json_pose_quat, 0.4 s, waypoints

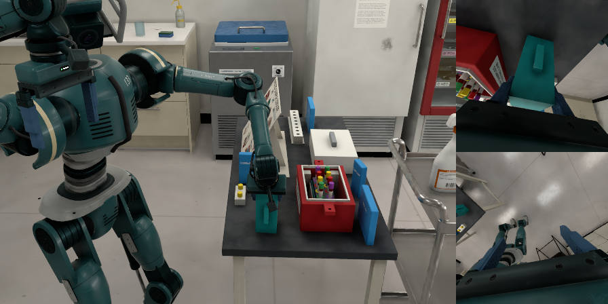R 345 -335 571, 0 0 -100, 0 -100 0, 110. L 448 259 120, -22 53 -82, -92 -40 -1, 66. Base. Camera 939 -801 880, -45 76 -46, 87 50 -2
{"right": {"position": [0.345, -0.335, 0.571], "rotation": [0.000, -1.000, 0.000, 0.000], "gripper": 0.110}, "left": {"position": [0.448, 0.259, 0.120], "rotation": [0.168, -0.797, 0.523, 0.250], "gripper": 0.066}, "base": [0.000, 0.000, 0.000]}

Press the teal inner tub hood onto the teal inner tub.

{"left": {"position": [0.448, 0.259, 0.138], "rotation": [0.160, -0.801, 0.526, 0.237], "gripper": 0.056}}
